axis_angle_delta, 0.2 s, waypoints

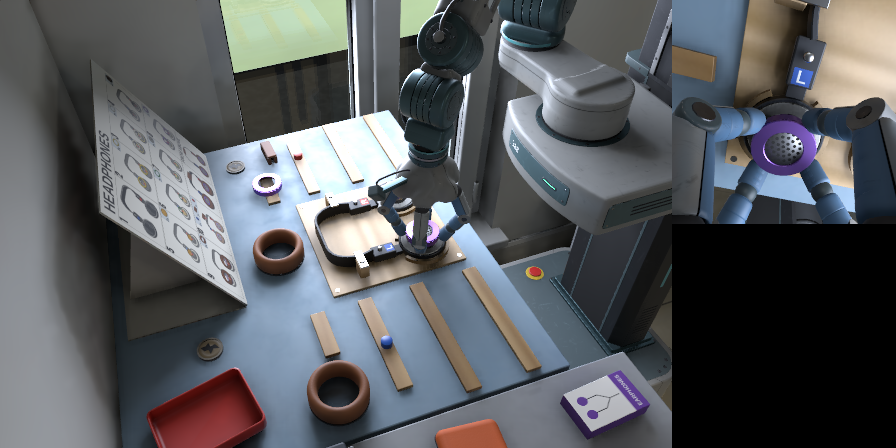R 386 62 36, 0 0 -100, -51 -86 0, 50, tips 0 -35 157, 35 0 157, 0 34 157, -35 0 157. Camera 716 716 768, -19 -69 -70, -95 31 -5

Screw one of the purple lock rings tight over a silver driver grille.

position: -0.1 0.0 0.1; rotation: 0.00 0.00 -1.00 6.0; gripper: 3.6; thumb: 0.0 1.1 -0.3; index: -1.7 0.0 -0.6; middle: 0.0 -1.8 -0.6; ring: 1.7 0.0 -0.6
